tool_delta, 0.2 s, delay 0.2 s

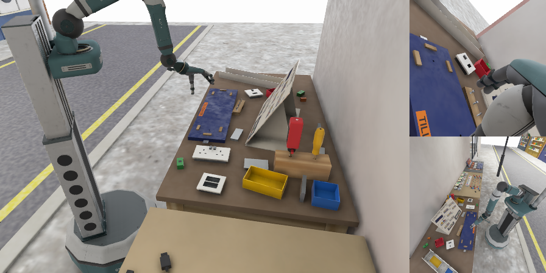R -30 561 1349, 31 95 -4, 85 -26 46, 96, tips 15 -12 123, 23 106 124, 6 106 125. Base. Camera 688, -2 54 84, 100 3 0

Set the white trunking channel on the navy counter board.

R499500500500500500500t500500500i500500500m499500500 B495500525
